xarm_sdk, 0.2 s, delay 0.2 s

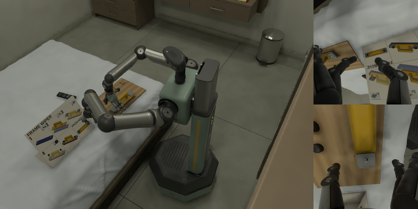R 592 8 67, -3 0 -100, -97 22 3, 126, tips 0 -75 145, 23 102 130, 0 74 147, -23 102 129. L 588 275 197, 22 -17 -96, 60 80 -1, 44, tips 0 32 145, 23 -102 129, 0 -30 146, -23 -102 129. Base. Camera -367 1257 1648, 30 -63 -72, -92 -39 -3
right.set_servo_cartesian([591.5, 8.0, 66.6, 178.5, -0.5, -103.0])
right.set_gripper_position(850)
right.move_thumb(0.0, -75.1, 145.1)
right.move_index(23.0, 102.1, 129.5)
right.move_middle(0.0, 73.5, 146.8)
right.move_ring(-23.0, 102.0, 129.0)
left.set_servo_cartesian([588.1, 274.7, 197.2, -179.7, 15.9, 143.3])
left.set_gripper_position(297)
left.move_thumb(0.0, 32.0, 144.9)
left.move_index(23.0, -102.5, 129.2)
left.move_middle(0.0, -29.8, 146.3)
left.move_ring(-23.0, -102.4, 129.3)
base.move(0.0, 0.0, 0.0)

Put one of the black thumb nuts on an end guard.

right.set_servo_cartesian([598.4, -0.5, 111.7, 178.6, -0.6, -101.2])
right.set_gripper_position(814)
right.move_thumb(0.0, -68.3, 144.9)
right.move_index(23.0, 102.2, 129.9)
right.move_middle(0.0, 66.9, 146.8)
right.move_ring(-23.0, 101.7, 129.5)
left.set_servo_cartesian([587.7, 274.7, 197.5, -179.7, 15.9, 143.3])
left.set_gripper_position(298)
left.move_thumb(0.0, 31.7, 144.9)
left.move_index(23.0, -102.4, 129.3)
left.move_middle(0.0, -30.4, 146.3)
left.move_ring(-23.0, -102.3, 129.4)
